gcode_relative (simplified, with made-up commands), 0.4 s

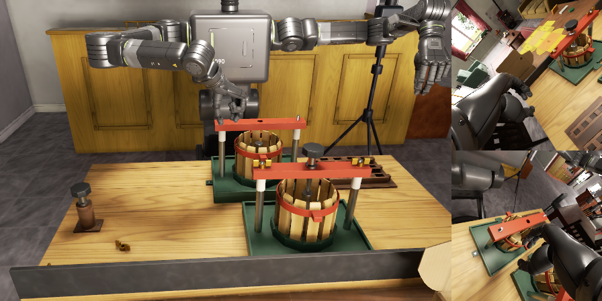R 376 -33 273, 0 0 -100, -54 84 0, 32, tips 15 22 124, 24 70 126, 6 70 125, -10 41 66, -22 39 59. L 420 505 371, 0 0 -100, -96 26 0, 19, tips 15 -29 125, 24 -64 126, 7 -64 126, -10 -40 66, -21 -39 60. Base. Camera 1340 -110 674, -88 7 -46, 7 100 0

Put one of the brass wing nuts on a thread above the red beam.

T1 G91 G1 X55.9 Y-74.8 Z0.1 A0.0 B0.0 C-38.1 S26.6
T1 M100 (thumb) 0.2 3.3 -0.6
T1 M100 (index) -0.1 -3.0 -0.5
T1 M100 (middle) 0.0 -2.6 -0.6
T2 G91 G1 X-0.4 Y0.2 Z0.0
